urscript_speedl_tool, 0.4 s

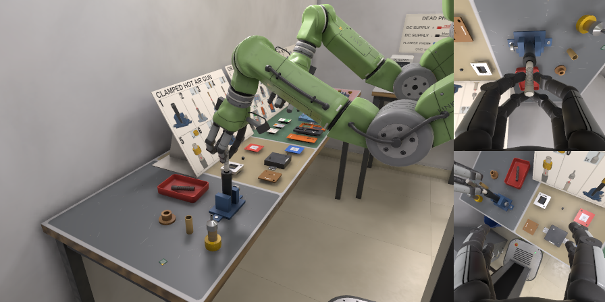R 150 261 883, -42 89 -19, 0 21 98, 126, tips 18 -74 147, 18 74 147, -18 74 147, -18 -74 147. L -24 329 700, -30 93 20, -55 0 -83, 9, tips 19 12 147, 18 -13 147, -18 -6 146, -18 6 146. Base. Camera 492, -1 42 91, 100 3 0

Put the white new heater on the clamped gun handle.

speedl(in_tool([0.000, 0.000, 0.000, 0.00, 0.00, 0.00]), a=5) # right
rq_move(0) # right
set_thumb([0.000, 0.000, 0.000]) # right
set_index([0.000, 0.000, 0.000]) # right
set_middle([0.000, 0.000, 0.000]) # right
set_ring([0.000, 0.000, 0.000]) # right
speedl(in_tool([0.004, 0.002, 0.012, 0.00, 0.00, 0.00]), a=5) # left
rq_move(255) # left
set_thumb([0.000, 0.000, 0.000]) # left
set_index([0.000, 0.000, 0.000]) # left
set_middle([0.000, 0.000, 0.000]) # left
set_ring([0.000, 0.000, 0.000]) # left
set_base([0.000, 0.000, 0.000])
